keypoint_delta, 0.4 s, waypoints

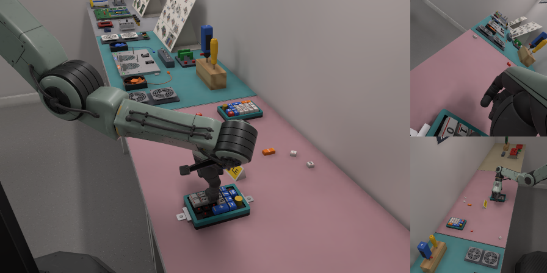R -1 571 654, -2 100 8, -28 -8 96, 31, tips 21 23 130, 21 93 135, 8 53 89, -14 49 80. Base. Camera 603, 0 54 84, 100 0 0

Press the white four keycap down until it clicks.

R500495502494501510497500500t502505498i501493495m500500500r500500499 B500500500
